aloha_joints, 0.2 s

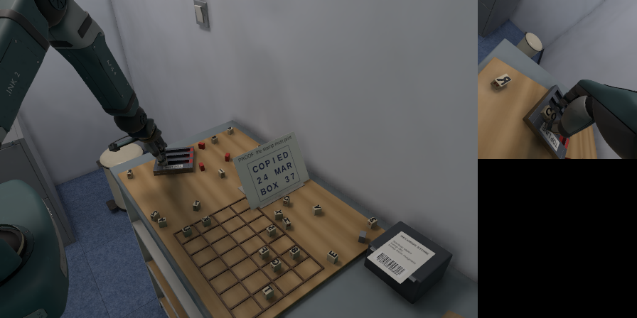R joints -43 50 107 -15 -26, 475 388 49, 22 -15 -96, 44 90 -4, 9, tips 15 29 125, 16 61 126, 7 44 72. Torso joints 717. Base. Camera 207 -482 655, 43 69 -58, 82 -57 -6
[-0.754, 0.869, 1.876, -0.260, -0.455, 0.09, 0.015, 0.029, 0.125, 0.016, 0.061, 0.126, 0.007, 0.044, 0.072, 0.717, 0.000, 0.000, 0.000]

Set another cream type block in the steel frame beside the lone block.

[-0.755, 0.869, 1.875, -0.258, -0.455, 0.06, 0.015, 0.032, 0.124, 0.016, 0.060, 0.126, 0.007, 0.044, 0.072, 0.717, 0.000, 0.000, 0.000]
